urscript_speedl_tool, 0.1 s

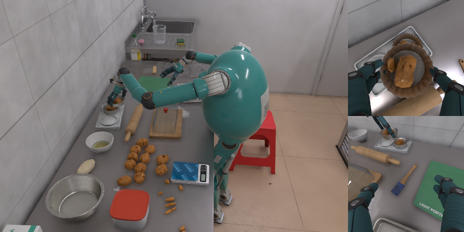R -63 926 1804, -74 62 -28, -35 1 93, 120, tips 0 -69 146, 12 68 147, -12 68 147. L -369 958 1587, -32 91 24, 60 0 80, 95, tips 0 59 145, 12 -55 146, -12 -52 147. Base. Camera 1078, 0 56 83, 100 1 0

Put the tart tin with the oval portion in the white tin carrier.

speedl(in_tool([0.000, 0.000, 0.000, 0.00, 0.00, 0.00]), a=5) # right
rq_move(14) # right
set_thumb([0.000, 0.000, 0.000]) # right
set_index([0.000, 0.000, 0.000]) # right
set_middle([0.000, 0.000, 0.000]) # right
speedl(in_tool([-0.026, -0.094, 0.020, 0.00, 0.00, 0.00]), a=5) # left
rq_move(92) # left
set_thumb([0.000, 0.000, 0.000]) # left
set_index([0.000, 0.000, 0.000]) # left
set_middle([0.000, 0.000, 0.000]) # left
set_base([0.000, 0.000, 0.00])
